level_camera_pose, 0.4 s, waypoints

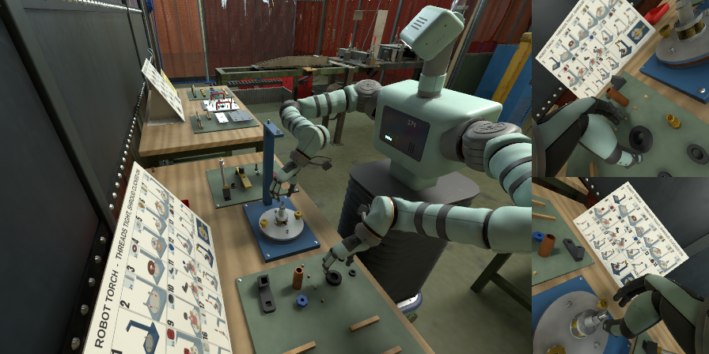R 61 475 620, -5 100 0, -88 -4 -47, 31, tips 13 17 104, 20 61 106, 6 60 105. L 204 566 426, 0 100 1, 94 0 34, 53, tips 13 -7 105, 20 -72 105, 5 -72 105. Base. Camera 624, 1 55 84, 100 -1 0
R515619405495600500412496453031t500500500i500500500m500500500 L551641357500600501594500534053t500500500i500500500m500500500 B500500500

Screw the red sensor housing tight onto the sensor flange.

R526620441497600500417498444069t500481500i500519500m500520500 L551641357500600500594500534053
